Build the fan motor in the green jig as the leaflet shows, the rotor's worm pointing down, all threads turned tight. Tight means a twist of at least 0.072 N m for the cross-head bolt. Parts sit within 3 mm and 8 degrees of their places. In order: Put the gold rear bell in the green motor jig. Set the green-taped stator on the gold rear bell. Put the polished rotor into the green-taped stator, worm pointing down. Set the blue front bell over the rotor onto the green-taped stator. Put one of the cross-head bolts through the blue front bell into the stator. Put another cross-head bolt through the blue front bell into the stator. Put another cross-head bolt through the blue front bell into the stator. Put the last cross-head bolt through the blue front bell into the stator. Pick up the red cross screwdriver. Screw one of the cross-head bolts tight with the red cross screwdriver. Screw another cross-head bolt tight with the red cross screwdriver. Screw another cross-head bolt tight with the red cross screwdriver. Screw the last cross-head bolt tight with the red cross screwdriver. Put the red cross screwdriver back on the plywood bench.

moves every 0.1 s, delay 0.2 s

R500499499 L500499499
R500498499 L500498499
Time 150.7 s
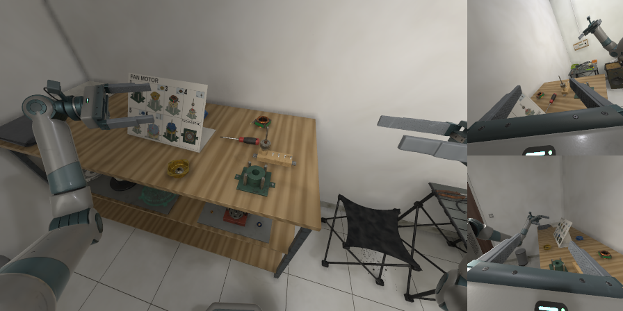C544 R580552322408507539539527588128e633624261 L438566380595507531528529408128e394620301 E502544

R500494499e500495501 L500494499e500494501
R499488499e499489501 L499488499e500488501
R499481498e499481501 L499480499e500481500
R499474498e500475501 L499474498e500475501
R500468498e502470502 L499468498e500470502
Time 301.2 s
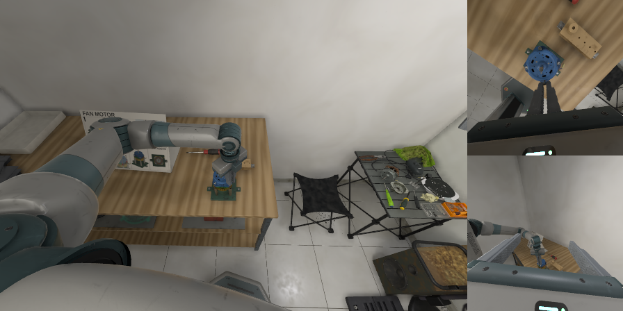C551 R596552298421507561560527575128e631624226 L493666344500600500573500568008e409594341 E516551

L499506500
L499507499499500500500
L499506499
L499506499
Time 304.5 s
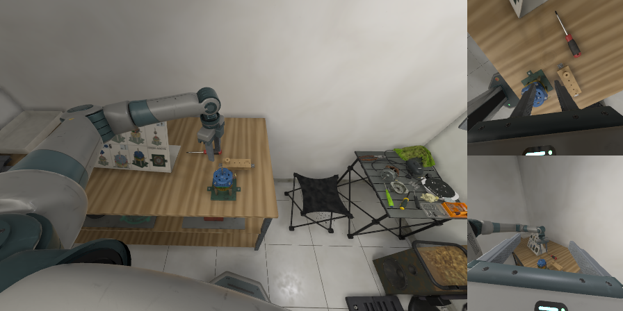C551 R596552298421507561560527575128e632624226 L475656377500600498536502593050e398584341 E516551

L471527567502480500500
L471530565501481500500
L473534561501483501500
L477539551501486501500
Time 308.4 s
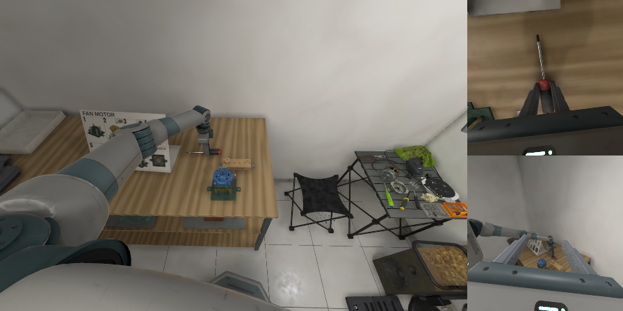C551 R596552298421507561560527575083e631624226 L461698411500600500502500600028e422600341 E516551

hold
R496502501 L499494499e501495503
R491507505 L500485499
R482515513501498498500 L502470497
R473525522501496496500 L507454492500501498500
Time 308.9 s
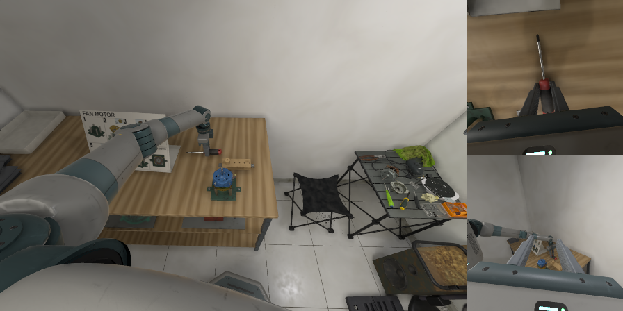C551 R596552298421507561560527575060e631624226 L461698411500600500502500600028e422600341 E516551

R465533529502493493500 L515444483500503496500
R460540535502490490500 L525442473499505494500
R457544537503488488500 L535444464499507492500e471482499
R456546538504487487500 L543449457499509491500
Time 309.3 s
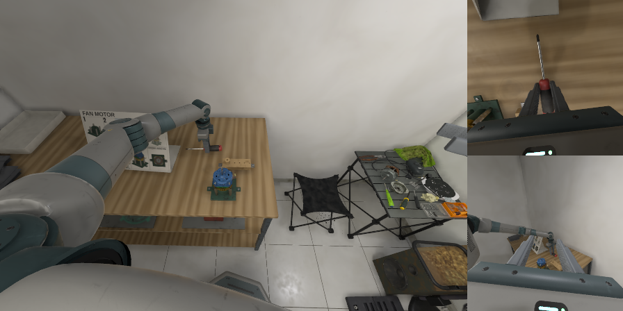C551 R588560305418510557558524578060e626629231 L463685409502600501503499600028e412594342 E516551

R455547537505488486500e475510534 L547451453498510490500
R454546537505490486500e473511533 L549452451498511489500
R453546536505493487500 L548450452497511489500
R452545536505494488500 L547448453497511488500
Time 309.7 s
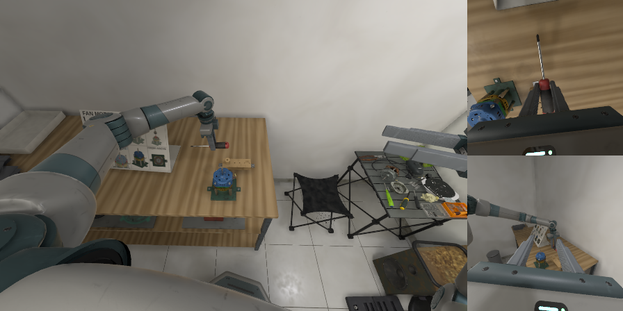C551 R575574317413518546549514586060e619632241 L476669397511599500511499599028e405590341 E516551

R453546537505495488500 L545446454497511488500
R453546537505495488500 L546445454496512487500
R455546538505495488500e469509524 L546446454496512488500
R456546538505495488500 L546449454496512488500
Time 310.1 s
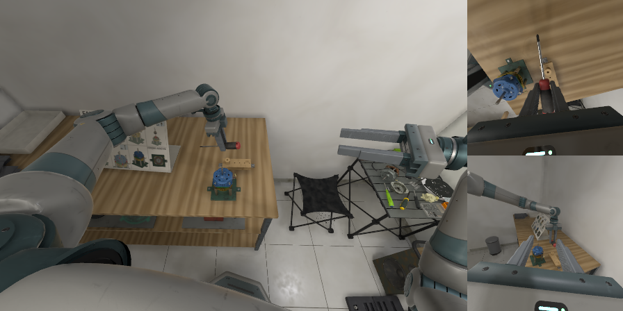C551 R561588329413527541544503590060e611635248 L489654383522597496522499597028e402587341 E516551

R457546539506494489500 L543453457496510490500
R456546539506494489500 L537458462497508492500
R455546538506494490500 L529465469498505495500
R453544536505494491500e469503525 L521474477499503497500
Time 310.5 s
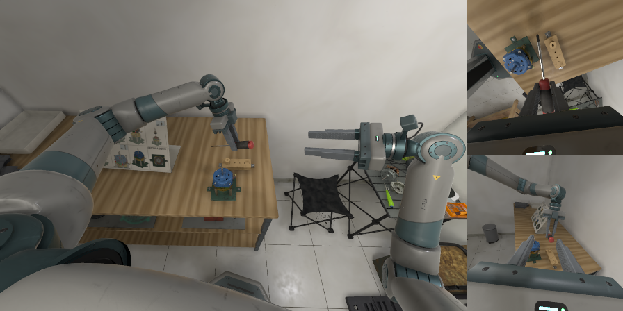C551 R550601339414534538539495592060e604637253 L501641372531594490533500595028e404586342 E516551

R453539532504495493500e467504523 L514483484
R454533526 L508489491
R456527521501499497500
R458523517
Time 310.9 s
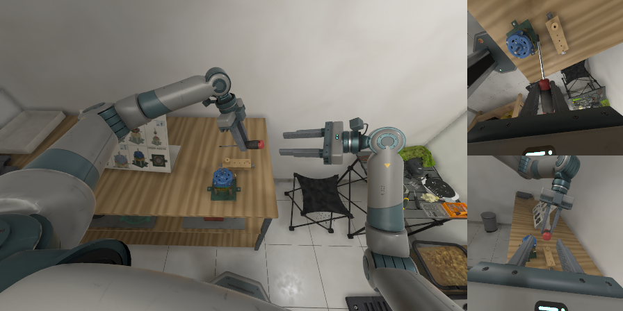C551 R536614351415540534531486594060e595638260 L509632364535593487537500593028e407584344 E516551

R460519515 L500498498
R463518513e472504508 L500499498
R467515511
R474513509
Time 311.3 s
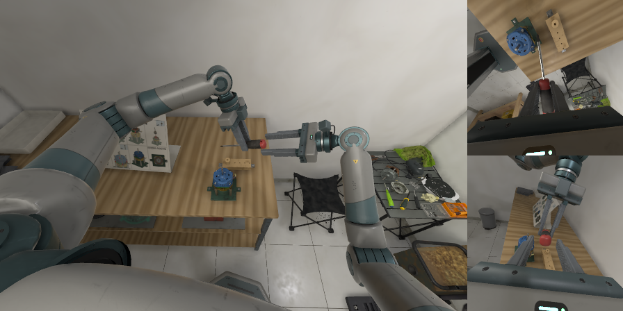C551 R523622357416542533529485594060e587640264 L510631363535593486537500593028e408584344 E516551

R482508506
hold
hold
hold
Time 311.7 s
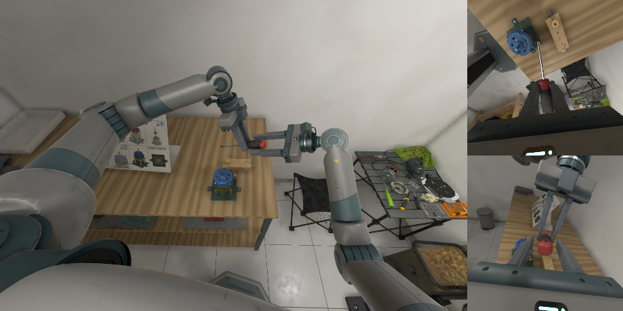C551 R514627361416542533530485594060e580641265 L510631363535593486537500593028e408584344 E516551

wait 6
R501499497 L502498498
R501498497
hold
hold
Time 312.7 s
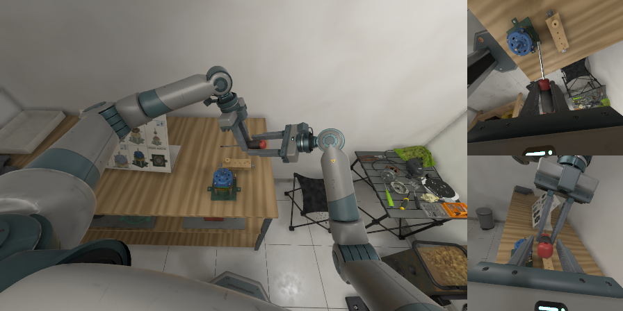C551 R513627361416542534530485594060e579641265 L510631363535593486537500593028e408584344 E516551

hold
R500499499500500500460
R500499499500500500460
R500499498500500500460
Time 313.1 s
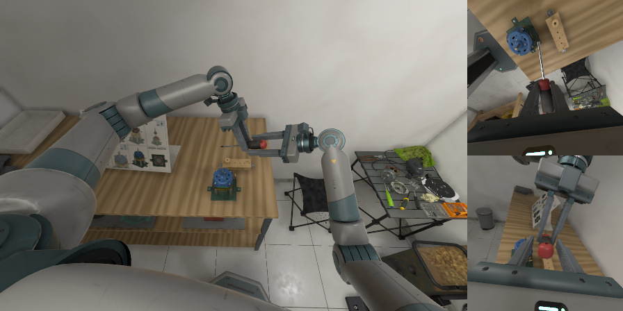C551 R513627361416542534530485594060e579641265 L510631363535593486537500593028e408584344 E516551

R500499498500500500469
hold
hold
L501499500500500500540
L501499500500500500540
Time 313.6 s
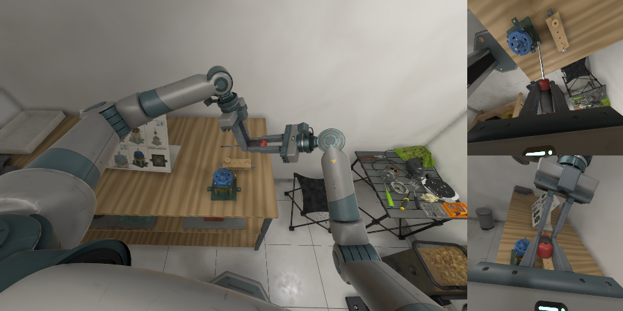C551 R513627361416542534530485594031e579641265 L510631362535593486537500593028e408584344 E516551

L501499499500500500540
L500499498500500500540
L500499498500500500540
L500499498500500500540
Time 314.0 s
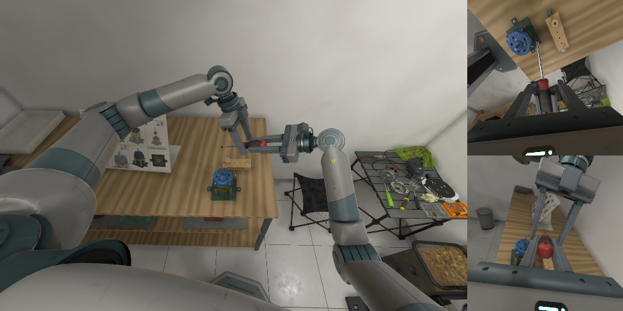C551 R513627361416543534530485594031e579641265 L510631363535593486537500593068e408584344 E516551

L500499498500500500530
hold
L497496500
L490491503
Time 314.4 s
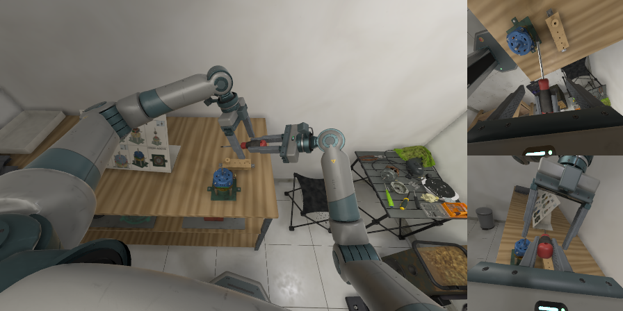C551 R513627361416543534530485594031e579641265 L510631363535593486537500593110e408584344 E516551

L480483506501498501500
L467476510501494502500
L460477509502487505500e471479495
L459484506502479508500
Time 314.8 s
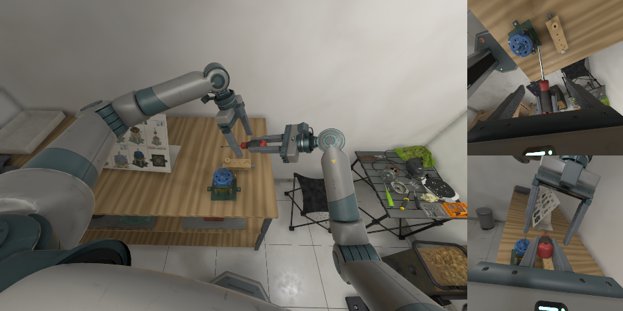C551 R513627361416543534530485594031e579641265 L506627364535593487536500593110e404582343 E516551

L463495502502471512500
L468504497501465514500
L473510495500462516500
L476513492499461516500
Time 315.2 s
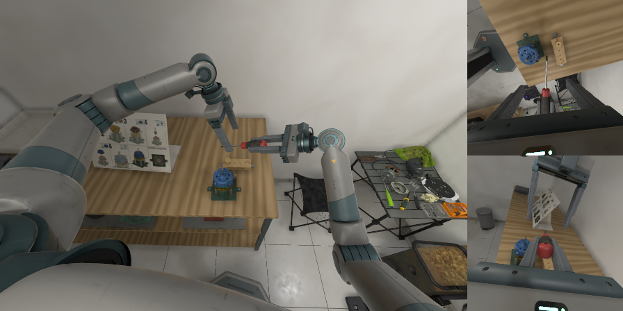C551 R516628359416543533529485594031e584642264 L499625364529596495515500599110e401578340 E516551

L477514490497461516500
L479515489496461516500
R505497496 L480516487494461515500
R512493494 L481516486493460515500e516503506
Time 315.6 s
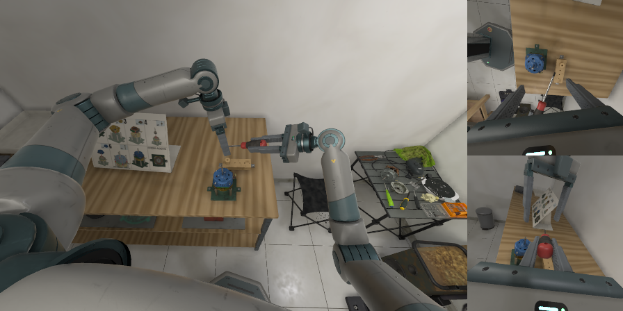C551 R513627361416543534530485594031e580641265 L487628365513599503475501597110e397576342 E516551

R517489493499500497500 L482516485491460514500e511495506
R517485495496501491500 L483514484490460513500e510493506
R509486501493503485500 L484513484489461512500e507495504
R498491508491504481500 L485512484488461511500e505492504
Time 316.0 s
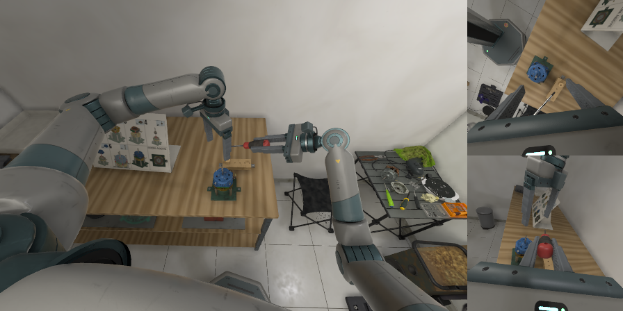C551 R517625360417545533530485594031e583640266 L481634360496600496434501575110e401576344 E516551

R487497515489505478500 L485512484486461509500e500496501
R479503520489506477500 L486511484485460508500e496498499
R475507523488507477500 L487510485484460506500
R474510524488508477500 L489508486484461504500
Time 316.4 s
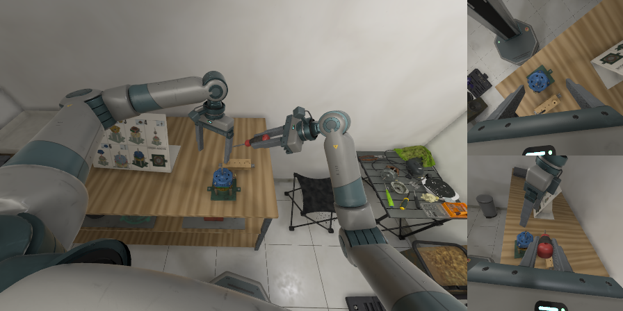C551 R514623364430565531531489594031e583631278 L476638356491597480409500542110e401575344 E516551

R474511523488508477500 L491507486484461503500
R475510520488509478500e477452547 L492506487484461501500
R476506515488511479500e483447545 L494506488483461499500
R479500508488513480500e488442543 L495506490483461497500
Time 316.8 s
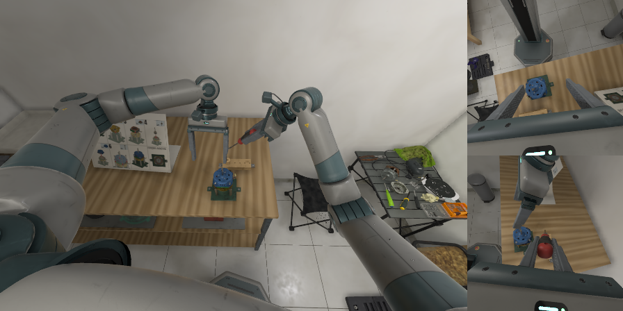C551 R506627371450583525536494593031e575619293 L473640352499592461400500502110e396577341 E516551

R481493500488514481500e487440540 L497505492483461496500
R483486492488515482500e485438537 L498505493484461494500e468518475
R485481484487516482500e483437534 L499505495485461493500
R485476478487517483500e480436531 L499506497486461491500
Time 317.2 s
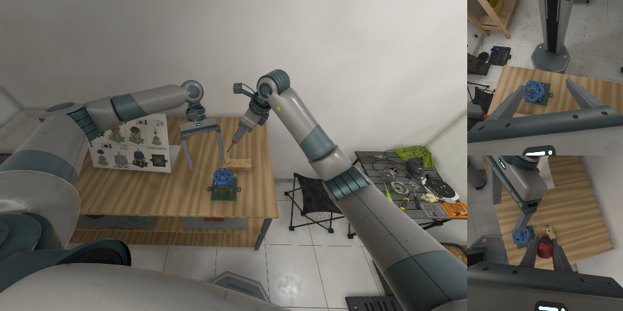C551 R503628371472594519548497588031e575603304 L475643348521584450408500461110e391582333 E516551

R487475474487518484500e477441526 L500506499487461489500
R488476471487518486500e475447521 L501506501488461488500
R490487472488516488500e478458515 L502507502489461486500
R493502476490513491500e485472509 L503509504490461485500
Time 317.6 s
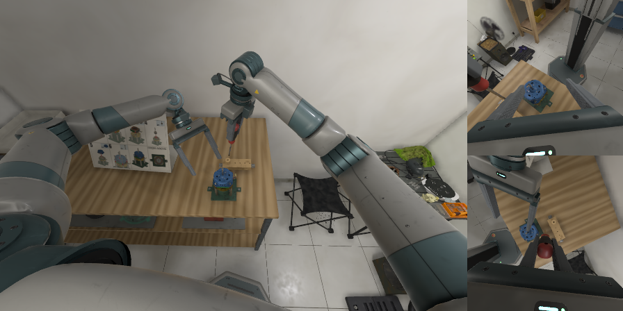C551 R499622366489599510560499580031e571589311 L475645347546574451427500431110e382585325 E516551

R496515483494509494500e492484505 L504511505492462485500
R498520490e498493502 L506513507493463485500
R500517495499502499500e500497501 L508516507495466486500
L510519507497470487500
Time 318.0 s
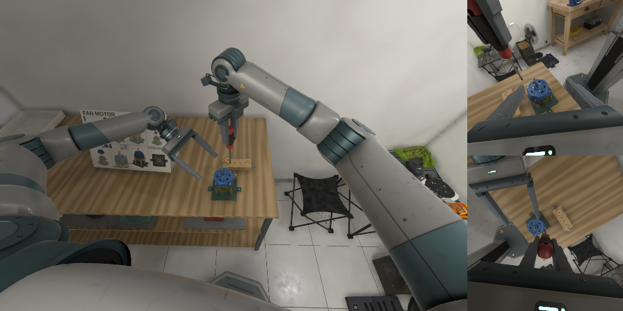C551 R497623359500600501571500571031e567578315 L477649349575559471464500407110e367588310 E516551

L513524505498476489500
L517529504499482492500
L519531501
L518527500500494498500
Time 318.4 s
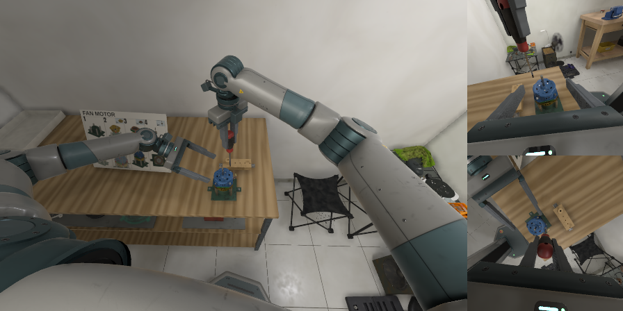C551 R497626359500600500571500570031e567578315 L480656351587549492492500400110e363593302 E516551

L514519499
hold
R501499498
hold
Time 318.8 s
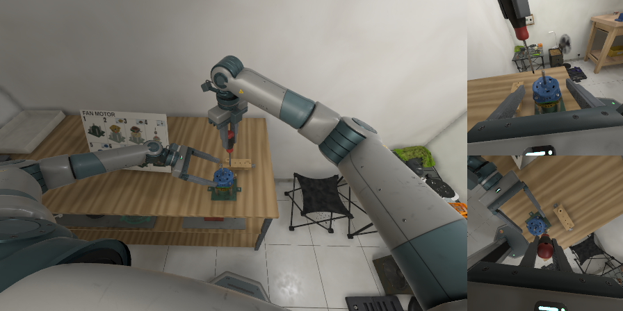C551 R497626359500600500571500570031e567578315 L484663351588547497497499400110e366599301 E516551

hold
hold
hold
R500501498500477500500e505476505 L506503499
R501503498500454500500e508469506 L511507499
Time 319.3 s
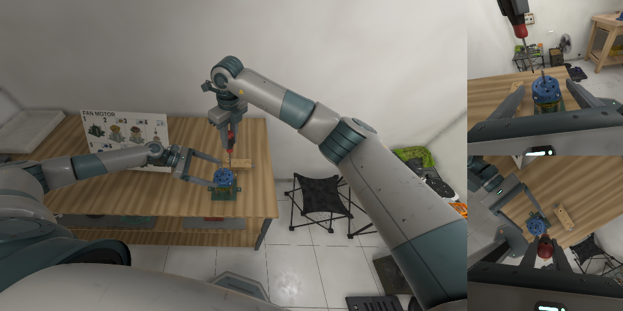C551 R497626359500600500571500570031e567578315 L485664351588547497497500400110e366599301 E516551

R501507498500434500500 L517512498501500500500
R502510498499425500500 L519515498
R502512498499422500500 L518514499
R502512498500421500500 L515511499
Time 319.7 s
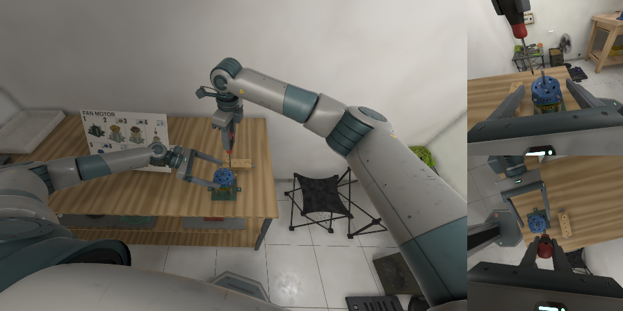C551 R497628359500600500525500597031e570570316 L488667351588547497497500400110e369602302 E516551

R502511498500420500500 L510507499
R501510498500420500500
R502507497500420500500
R501505497500424500500
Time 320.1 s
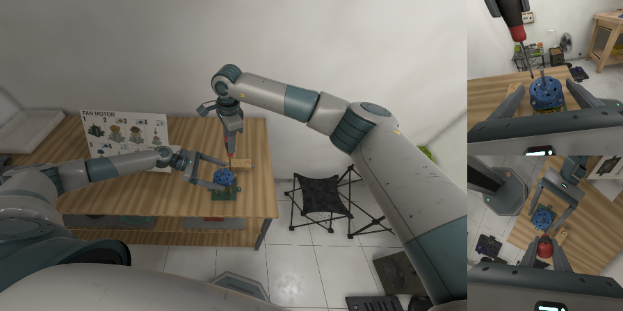C551 R497632359500600500454500589031e571569316 L492669351588547497497500400110e371604303 E516551

R502503498500444500500
R501501498500466500500
hold
hold
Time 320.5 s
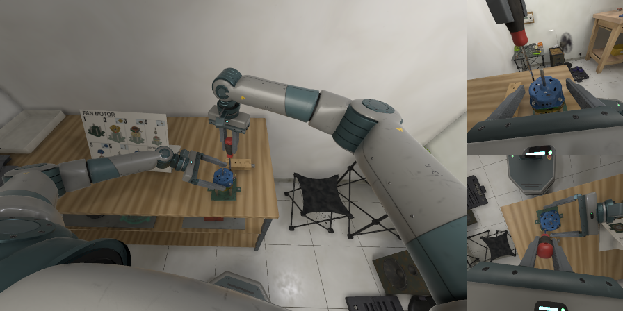C551 R497634358500600500406500533031e571567316 L492670351588547497497500400110e372605303 E516551

hold
hold
hold
R501501499500501500500 L501499498500499500460
R501504500500502500500 L500499498500499500460
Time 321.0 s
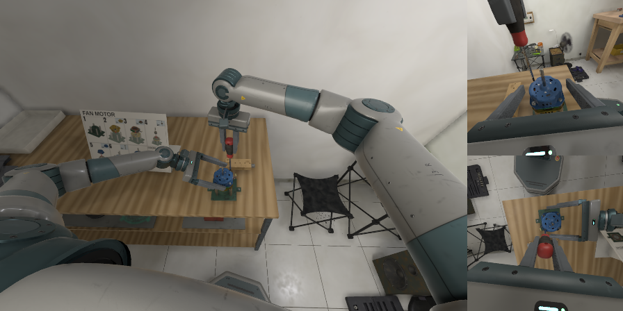C551 R497634358500600500404500528031e571567316 L492670351588547497497500400110e372605303 E516551

R501506500 L500499498500500500460
R501507499500505500500 L500499498500500500490
R501506499500523500500 L501499498500500500490
R500505498500544500500e497512498 L501499499500500500490
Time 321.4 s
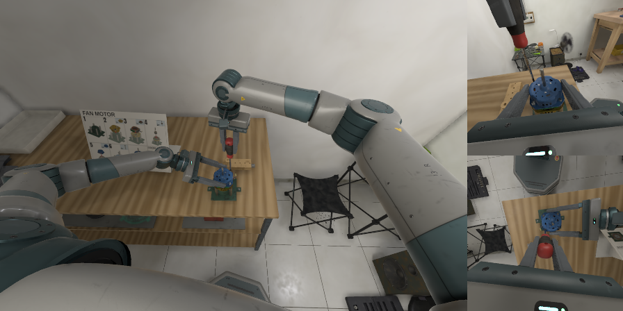C551 R497635359500600500404500529031e571567316 L492670351588547498497500400083e371605303 E516551

R500503499500563500500e496513498
R500503498500574500500
R501503499500579500500
R501502499500581500500
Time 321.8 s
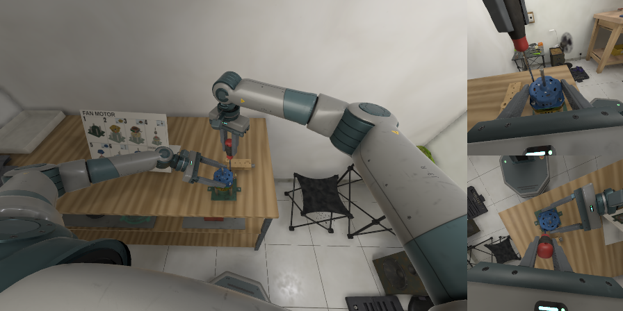C551 R497636359500600500420500559031e571569316 L492670351588547498497500400083e371605303 E516551

R501502499500581500500e496516497
R501502499500582500500
R501502499500582500500
R502502499500582500500
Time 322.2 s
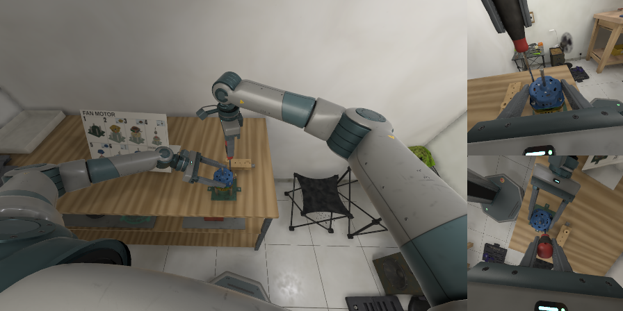C551 R497636359500600500499500600031e570574315 L492670351588547498497500400083e371605304 E516551

R502502499500582500500
R502502499500582500500
R502502499500582500500e494519495
R502502498500582500500
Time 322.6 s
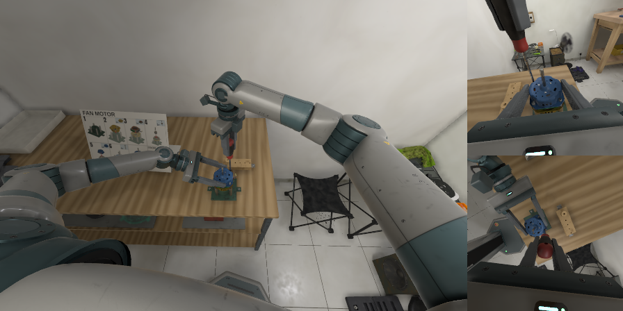C551 R497636359500600500575500567031e569577315 L492670351588547498497500400083e371605304 E516551

R502502498500582500500
R502502498500582500500
R502502498500582501500
R502502498500582500500
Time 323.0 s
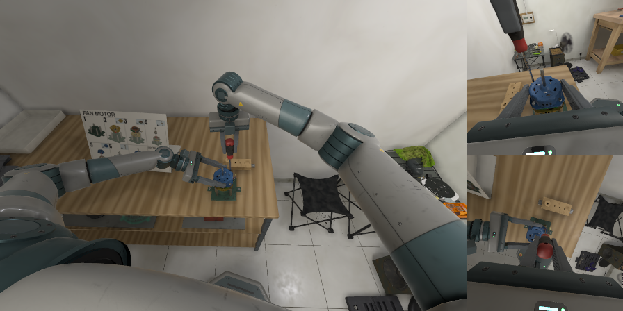C551 R497637359500600500599500488031e567583313 L492670351588547498497500400083e372605303 E516551

R501502498500582500500e489523492
R501502498500578500500
R501502498500558500500
R501502498500535501500
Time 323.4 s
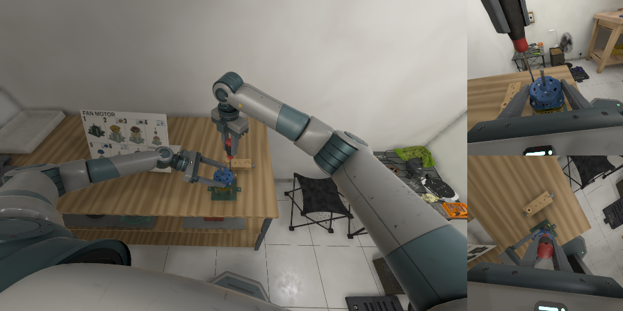C551 R497637359500600500565500424031e566587312 L492670351588547498497500400083e371605303 E516551

R501502498500516501500
hold
hold
hold
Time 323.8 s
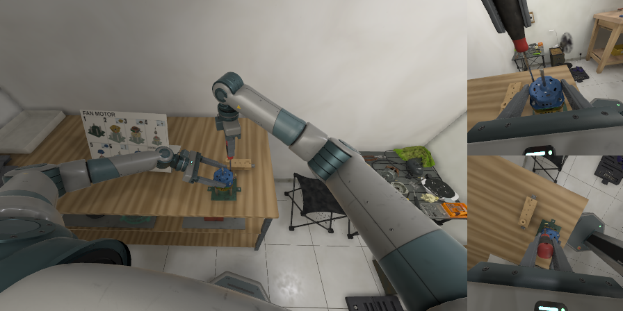C551 R497637359501600500520500402031e564591311 L492670351588547498497500400083e372605304 E516551

hold
R501498498500502500500
R501495498500499500500e504488504
R500494498500478500500e514465511
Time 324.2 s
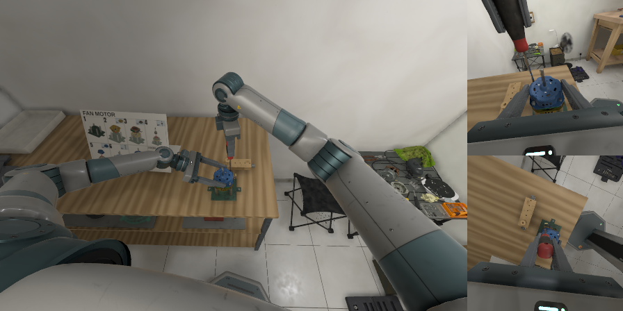C551 R497637359500600500519500402031e564591311 L492670352588547498497500400083e372605304 E516551

R500494499500453500500e520438518
R501495499500433500500e520429518
R502497499499423501500e513443513
R502497498499420501500
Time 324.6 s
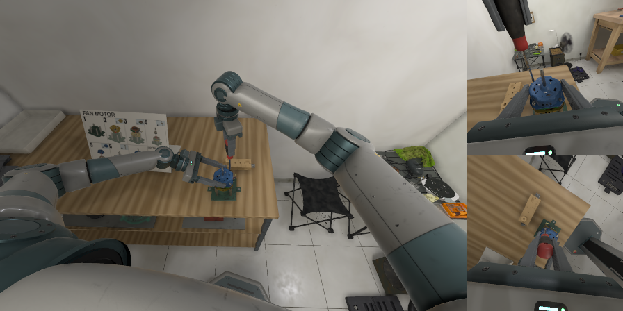C551 R497636359501600501542500409031e567584313 L492670351588547498497500400083e372605303 E516551

R502498499499419501500
R501498498500419500500
R500499498500419500500
R500499498500418500500
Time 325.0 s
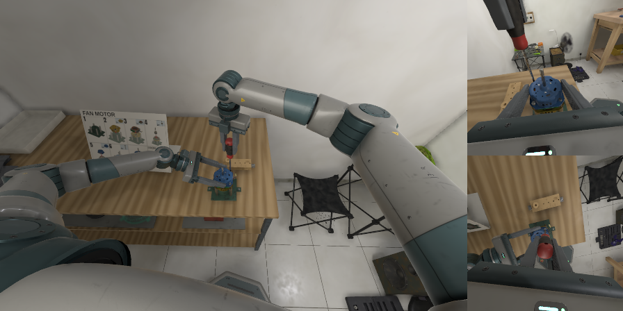C551 R497635359500600500598500480031e571568316 L492670351588547498497500400083e371605303 E516551

R500499498500418500500
R500498498500418500500
R501498498500419500500
R501498498500419500500
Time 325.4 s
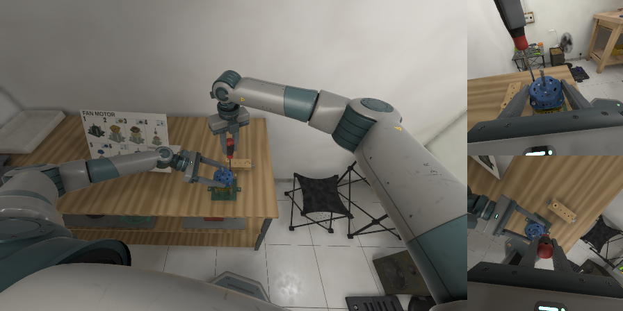C551 R497636359500600500580500560031e571566316 L492670351588547498497500400083e371605303 E516551

R501499498500419501500
R501499498500418501500
R501499498500418500500
R501498498500418500500
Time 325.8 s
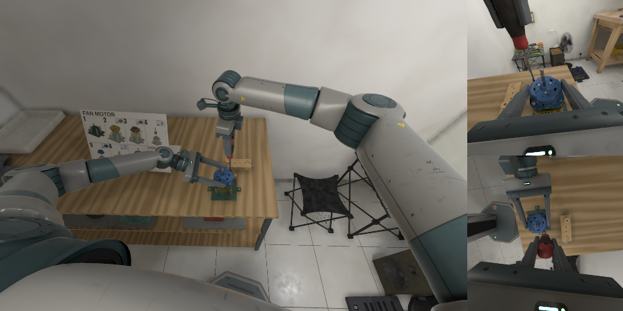C551 R497635359500600500519500598031e571564317 L492670351588547498497500400083e371605303 E516551

R501498498500419500500
R501498498500423500500
R501499498500437500500
R501499498500452500500
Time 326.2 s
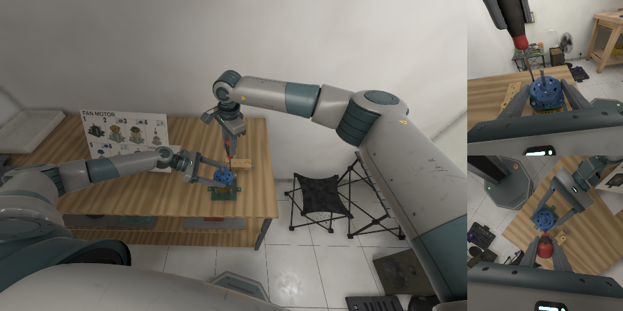C551 R497635359500600500438500579031e571562317 L492670351588547498497500400083e371605303 E516551

R501499498500464500500
R501499498500470500500
R501499498500472500500
R501499498500471500500
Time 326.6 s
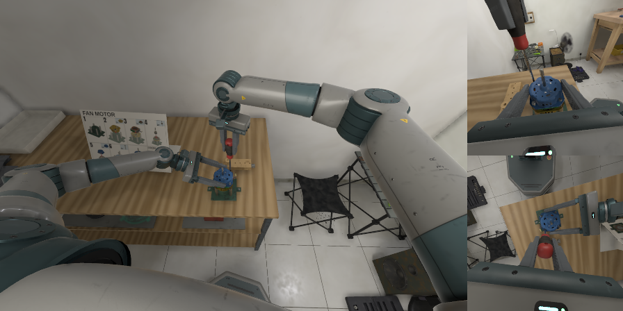C551 R497635359500600500407500537031e571561317 L492670351588547498497500400083e371605303 E516551

R501498499500459500500
R501499499500445500500
R501501499500449500500
R501505498
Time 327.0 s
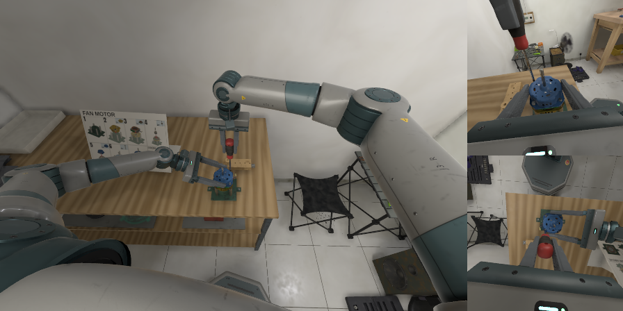C551 R497635359500600499400500496031e571561317 L492670351588547498497500400083e371605303 E516551

R501506498501502500500
R501504498501535500500
R501502498500560500500
R500502498500573500500e497511499
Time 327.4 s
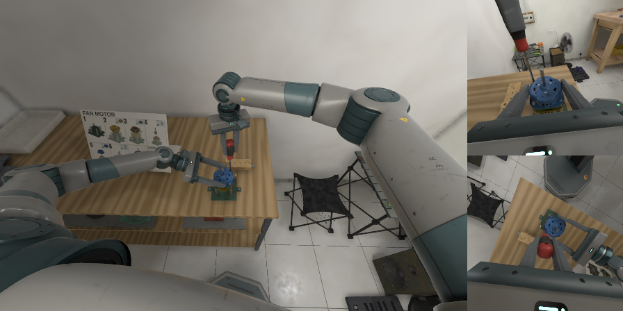C551 R497637359500600500402500479031e571561317 L492670351588547498497500400083e371605303 E516551

R500502499500578500500
R500501498500580500500
R501501499500581501500
R501502499500580501500
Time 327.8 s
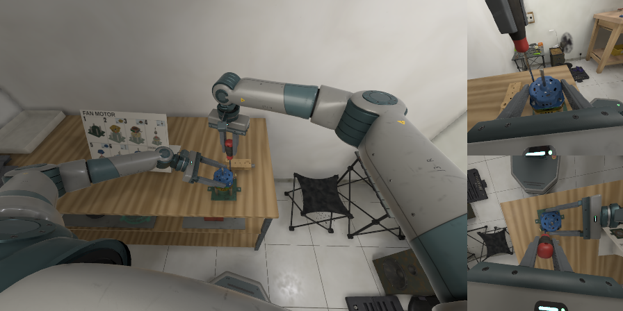C551 R497637359501600500415500552031e571563317 L492670351588547498497500400083e372605303 E516551

R501502499500569501500
R501501498500554500500
R501501498500540500500
R501501498500533500500
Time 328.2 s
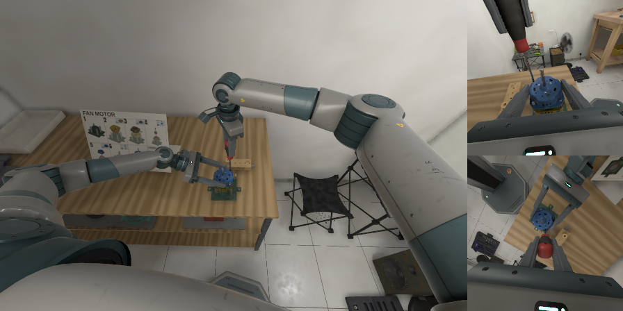C551 R497637359500600500472500596031e571564317 L492670351588547498497500400083e371605303 E516551

R501501498500529500500
R501501498500528500500
R501501498500528500500
R501501498500528500500
